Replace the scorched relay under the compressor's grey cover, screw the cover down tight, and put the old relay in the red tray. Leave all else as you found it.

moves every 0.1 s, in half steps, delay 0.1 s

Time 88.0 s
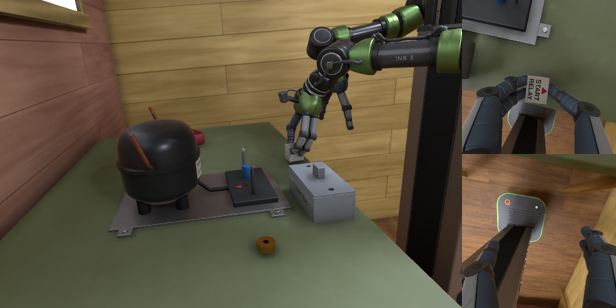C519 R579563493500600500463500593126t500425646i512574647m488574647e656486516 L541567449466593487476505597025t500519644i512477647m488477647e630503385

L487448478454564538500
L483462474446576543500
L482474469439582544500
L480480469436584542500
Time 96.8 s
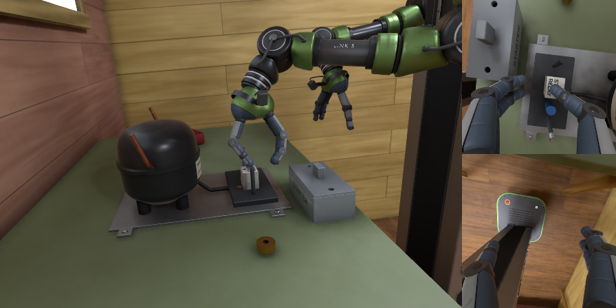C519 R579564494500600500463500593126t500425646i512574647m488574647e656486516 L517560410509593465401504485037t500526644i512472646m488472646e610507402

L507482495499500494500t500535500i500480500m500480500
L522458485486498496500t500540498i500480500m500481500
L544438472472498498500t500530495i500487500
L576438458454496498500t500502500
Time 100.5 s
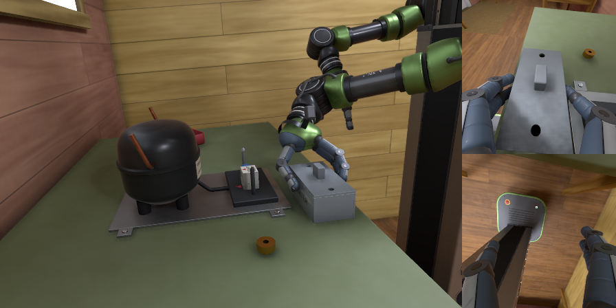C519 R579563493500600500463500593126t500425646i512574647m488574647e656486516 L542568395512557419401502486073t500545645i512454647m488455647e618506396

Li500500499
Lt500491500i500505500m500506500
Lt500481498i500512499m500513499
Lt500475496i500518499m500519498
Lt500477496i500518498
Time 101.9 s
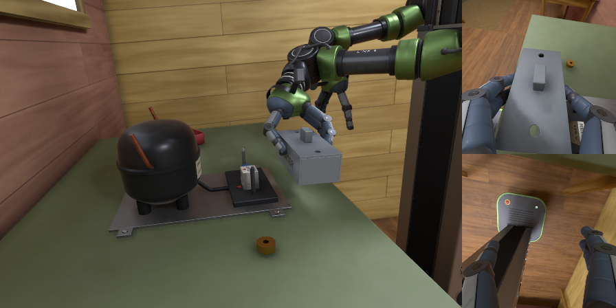C519 R579563493500600500463500593126t500425646i512574647m488574647e656486516 L534549400511561422401497484068t500542645i512456647m488456647e616506398

L378480568493500493500
L395496558493502491500
L419506545495504491500
L448506529497504494500
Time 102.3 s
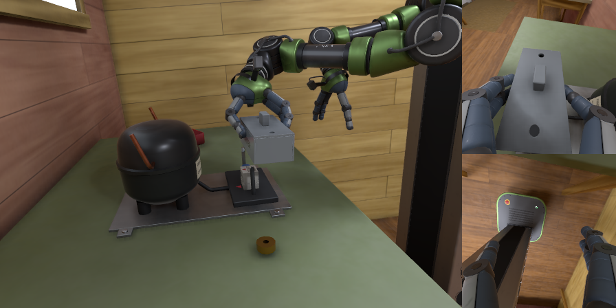C519 R579564493500600500463500593126t500425646i512574647m488574647e656486516 L516544410513559420401499484068t500542645i512456647m488456647e598506410

L474506517
L489502507
hold
hold
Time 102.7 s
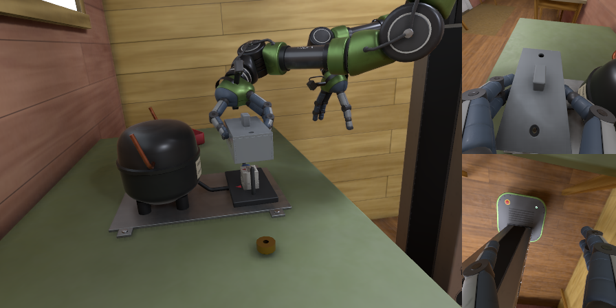C519 R579564493500600500463500593126t500425646i512574647m488574647e656486516 L509545414513557419401502485068t500542645i512456647m488456647e591504414

hold
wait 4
L500516498498500500500
L500532498
L500542498498500498500
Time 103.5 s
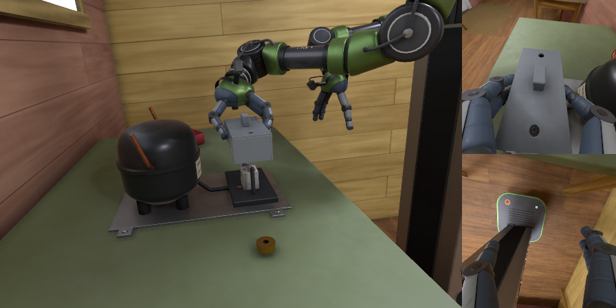C519 R579564493500600500463500593126t500425646i512574647m488574647e656486516 L509545414513557419401502485068t500542645i512456647m488456647e591504414

L500542500
L502540500
L502538500
L502538500
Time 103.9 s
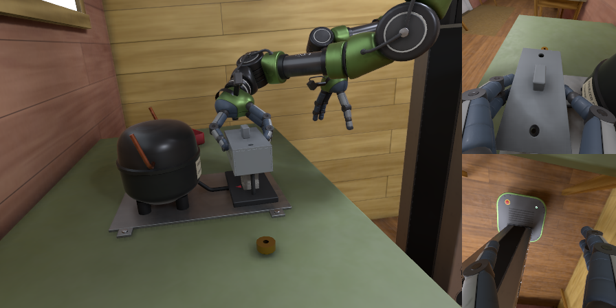C519 R579564493500600500463500593126t500425646i512574647m488574647e656486516 L509552413514556418401503485068t500542645i512456647m488456647e589504415

L502536500
L502536498
L502536498
L502536500
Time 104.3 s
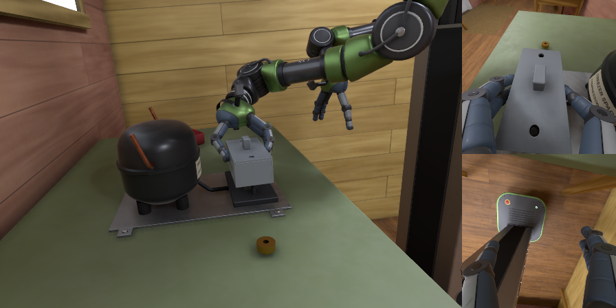C519 R579564493500600500463500593126t500425646i512574647m488574647e656486516 L509558413514556418401503485068t500542645i512456647m488456647e588503416

L500534500
L502524500
hold
hold
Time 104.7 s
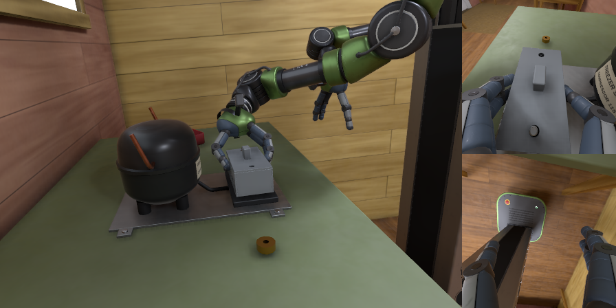C519 R579564494500600500463500593126t500425646i512574647m488574647e656486516 L509563414514556419401503485068t500542645i512456647m488456647e587503417

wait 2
L502502498t500488498i500510499m500510499
Lt500501500i500500501m500500501
Lt500501500i500498500m500499500
L500496498t500502500i500497500m500497500
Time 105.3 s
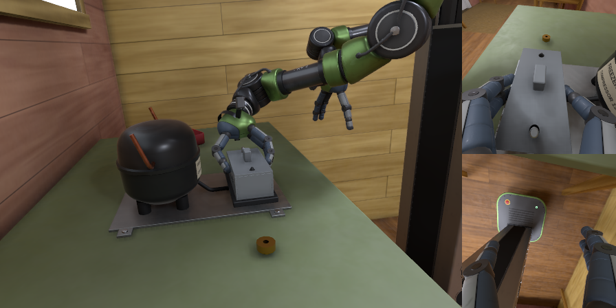C519 R579564493500600500463500593126t500425646i512574647m488574647e656486516 L509564414514556419401502485071t500543645i512455647m488455647e586503417

L500478498t500503500i500497500m500497500
L500454498502498502500t500509500i500493500m500492500
L501430494511490512500i500494500m500494500
L502420486523480521500i500497499m500497499
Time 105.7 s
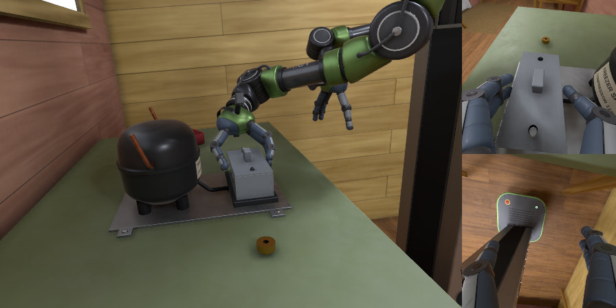C519 R579564493500600500463500593126t500425646i512574647m488574647e656486516 L509561413514557419401502485083t500549645i512450647m488450647e587503417

L503424476539464538500
L505436466553450552500
L505450460562438561500
L506462456568432566500
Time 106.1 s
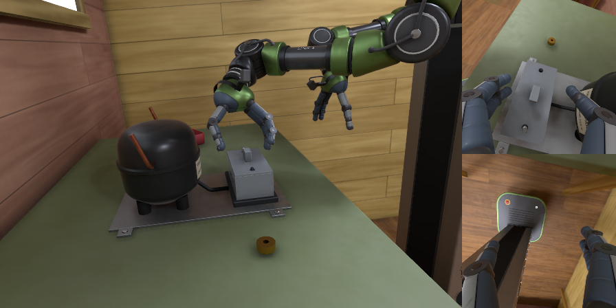C519 R579564494500600500463500593126t500425646i512574647m488574647e656486516 L509550410514575435407488466087t500553645i512448646m488448646e592505412

L506470456567428568500
L508476457565426568500
L508482459563424567500
L508486459562422565500
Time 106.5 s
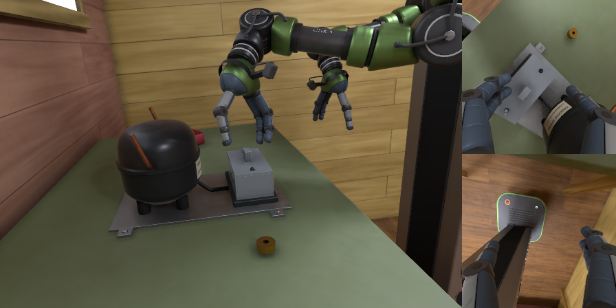C519 R579564493500600500463500593126t500425646i512574647m488574647e656486516 L509546405501595470434479428087t500553645i512448646m488448646e600506406

L508490459562418563500
L507494461560416563500
L509496461558414560500
L509498463558414560500
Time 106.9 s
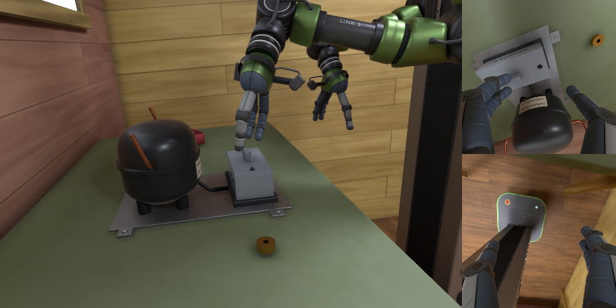C519 R579563493500600500463500593126t500425646i512574647m488574647e656486516 L510545399475597498477491403087t500553645i512448646m488448646e610507402

L509498463557412558500
L509500463557410556500
L509500465557408554500
L509502465557408552500
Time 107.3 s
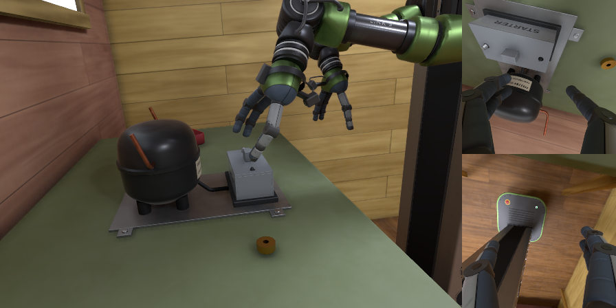C519 R579563493500600500463500593126t500425646i512574647m488574647e656486516 L510545394445583507521521405087t500553645i512448646m488448646e621506401

L507504465558406550500
L507504465556406548500
L505504466556404546500
L504504468555408542500
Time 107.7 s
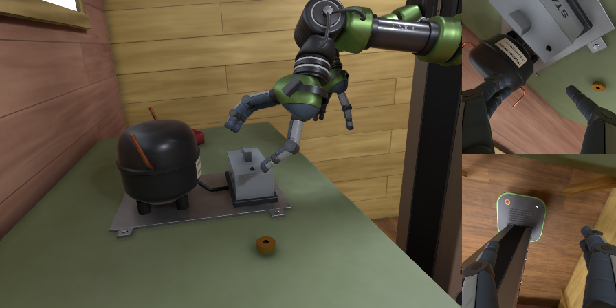C519 R579563493500600500463500593126t500425646i512574647m488574647e656486516 L511545388424564496551557435087t500553645i512448646m488448646e630505402

L503504476540430530500
hold
hold
L500500498504494503500
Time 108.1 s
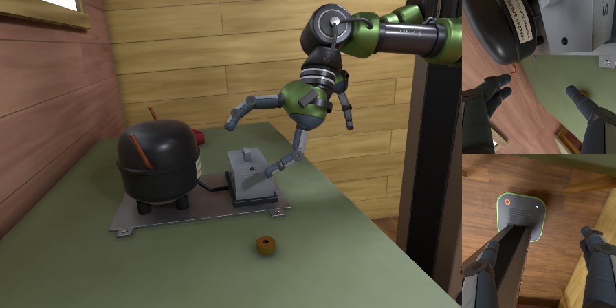C519 R579563493500600500463500593126t500425646i512574647m488574647e656486516 L511545385419554480558575469087t500553645i512448646m488448646e632504402

hold
hold
L501500492516472512500
L502502482533442523500
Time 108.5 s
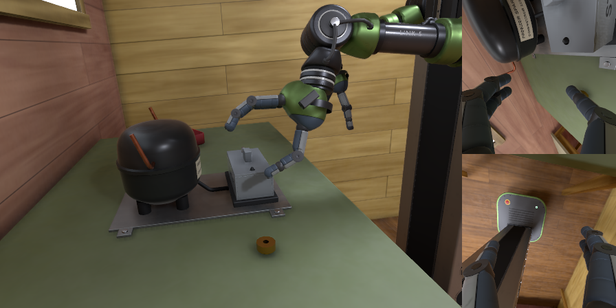C519 R579563493500600500463500593126t500425646i512574647m488574647e656486516 L511545384418554479558576471087t500553645i512448646m488448646e633504402

L502504474548418531500
L502506470556406534500
L500506470558402534500
L500506468558400532500
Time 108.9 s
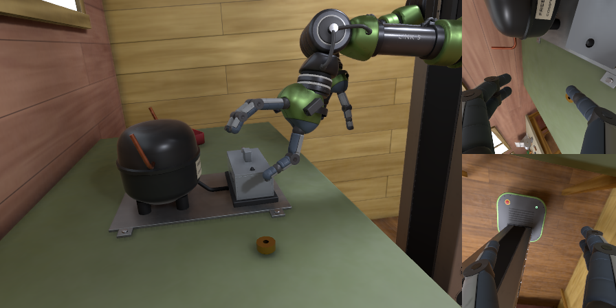C519 R579563493500600500463500593126t500425646i512574647m488574647e656486516 L511545380423549459548587512087t500553645i512448646m488448646e632504402

L500508468560400530500
L498506467561400529500
L498508467561400527500
L498510467561398525500
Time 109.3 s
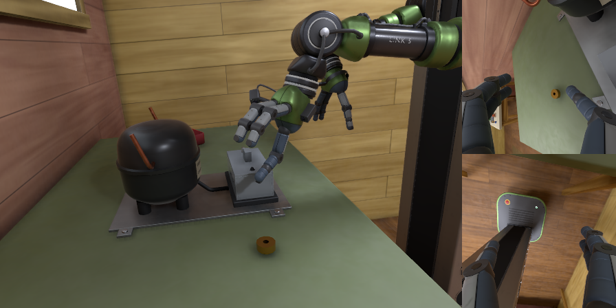C519 R579563493500600500463500593126t500425646i512574647m488574647e656486516 L512547375443554438515581557087t500553645i512448646m488448646e628505403

L498512467562398523500
L496512467563398523500
L499514466564400521500
L499516464564400519500
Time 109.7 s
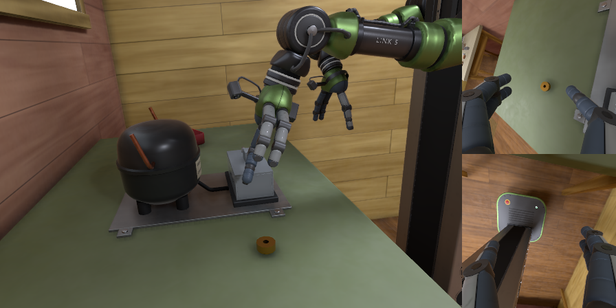C519 R579563493500600500463500593126t500425646i512574647m488574647e656486516 L512549369470570435469557576087t500553645i512448646m488448646e620506403

L499520462565400515500
L499526462565400513500
L499532460567400511500
L499536460565400511500
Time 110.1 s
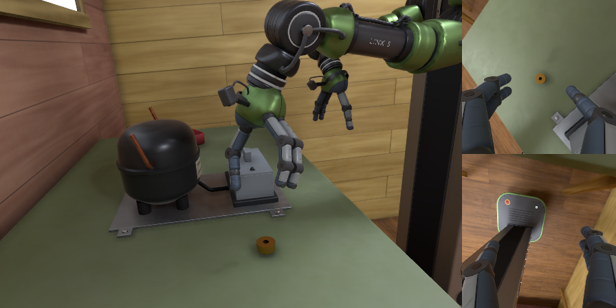C519 R579563493500600500463500593126t500425646i512574647m488574647e656486516 L512553364494588453427528562087t500553645i512448646m488448646e612507403

L499536460563406509500
L501534464560412506500
L502526470548430505500
L503520478536448505500
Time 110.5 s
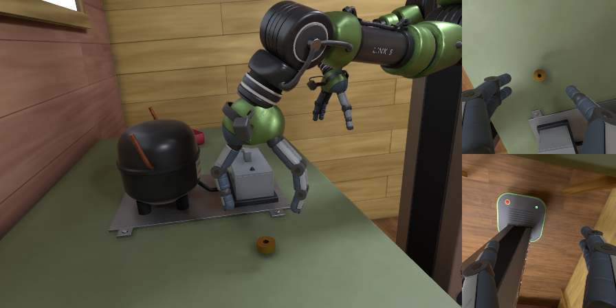C519 R579563493500600500463500593126t500425646i512574647m488574647e656486516 L512559359505599486404509525087t500553645i512448646m488448646e605507400

L502512488520468503500
L501506494
L500502498504494501500
L502500500502498500500
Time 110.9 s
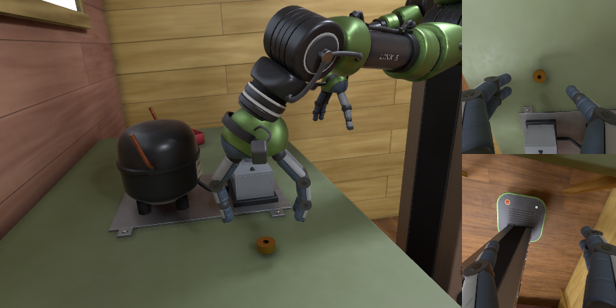C519 R579563493500600500463500593126t500425646i512574647m488574647e656486516 L512561357505600499400506508087t500553645i512448646m488448646e602506398

hold
hold
hold
L500514502t500491500i500509500m500509500
L500532502t500487500i500513500m500513500
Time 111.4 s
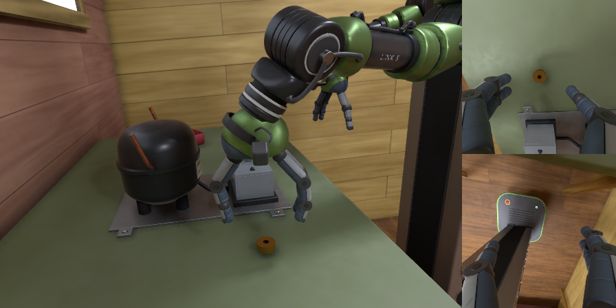C519 R579563493500600500463500593126t500425646i512574647m488574647e656486516 L513561357505600500400505507087t500553645i512449646m488449646e602506398

L499552504t500487500i500513500m500513500
L500560502t500488500i500512500m500512500
L500556502
L502544500t500494500
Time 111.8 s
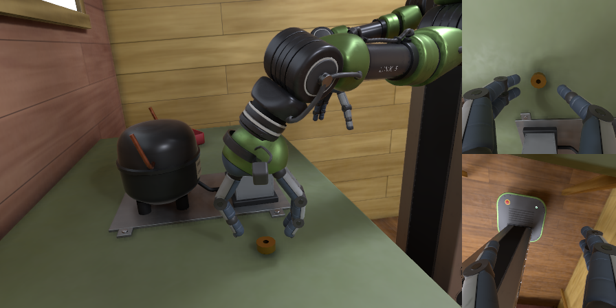C519 R579563493500600500463500593126t500425646i512574647m488574647e656486516 L512568357506600500400506508055t500537645i512464646m488464646e602506398

L502528500t500498500
L502516500t500499500
Lt500490498i500507499m500508499
Lt500497500i500503500m500503500
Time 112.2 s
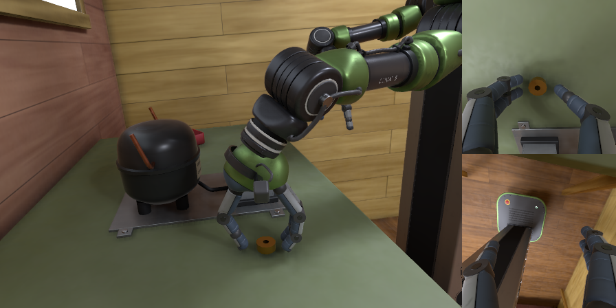C519 R579563493500600500463500593126t500425646i512574647m488574647e656486516 L512573357505600500400505508048t500533645i512467646m488467646e602506398

Lt500495500i500504500m500504500
Lt500502501i500500501m500500501
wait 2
Lt500496500i500504500m500504500
Li500505500m500506500
